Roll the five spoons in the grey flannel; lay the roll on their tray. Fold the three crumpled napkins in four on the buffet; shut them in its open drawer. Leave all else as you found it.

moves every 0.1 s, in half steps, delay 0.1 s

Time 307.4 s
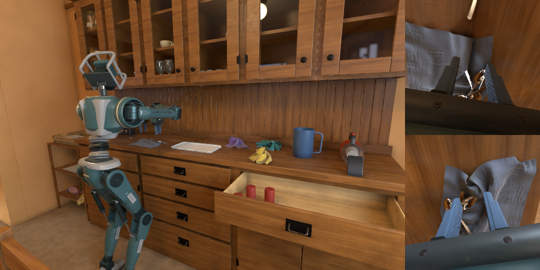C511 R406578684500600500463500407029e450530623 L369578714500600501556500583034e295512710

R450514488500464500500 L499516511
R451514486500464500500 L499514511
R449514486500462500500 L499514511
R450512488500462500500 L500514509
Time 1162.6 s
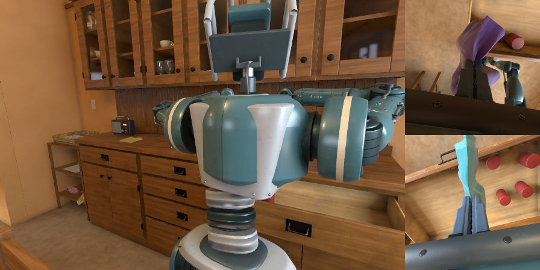C511 R580556466499600500418499558003e634506413 L526555507500600499581499442002e453518501

hold
hold
hold
hold
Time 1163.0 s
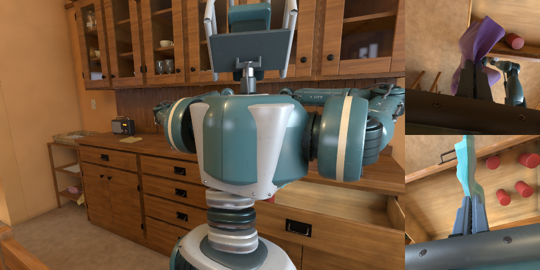C511 R580556466499600500418499558003e634506413 L526555507500600499581499442002e453518501

hold
hold
hold
hold
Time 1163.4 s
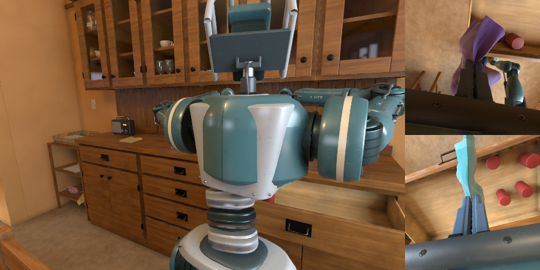C511 R580556466499600500418499558003e634506413 L526555507500600499581499442002e453518501

hold
hold
hold
hold
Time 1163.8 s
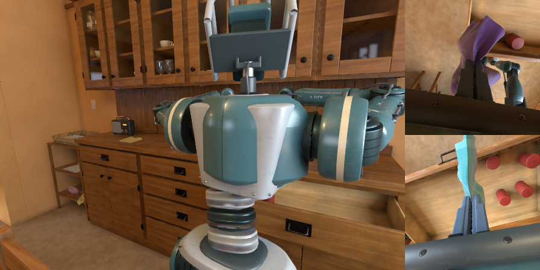C511 R580556466499600500418499558003e634506413 L526555507500600499581499442002e453518501

hold
hold
hold
hold
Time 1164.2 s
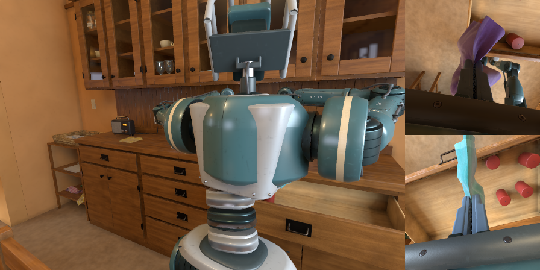C511 R580556466499600500418499558003e634506413 L526555507500600499581499442002e453518501

R506502501 L497500501
R514506503 L494500504
R525510504500498500500 L490500506
R536512505499498497500 L485498508
